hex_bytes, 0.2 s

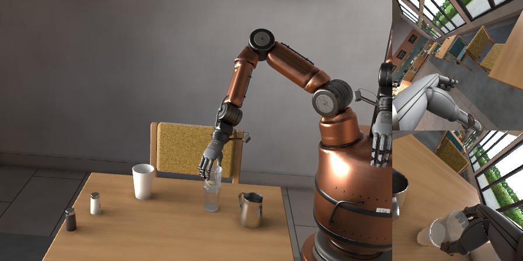R 98 812 1533, 1 100 1, -59 1 -81, 55, tips 12 6 104, 17 74 105, 3 73 105, -10 69 102. L 495 541 1165, 0 100 0, 32 0 95, 81, tips 13 10 103, 18 -89 104, 3 -89 105, -11 -90 102. Camera 952, 2 39 92, 100 -5 0

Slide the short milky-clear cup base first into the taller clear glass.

7FF80283D80080080081280D802801800800800800800800800800800800800800800800800000800800800800800800800800800800800800
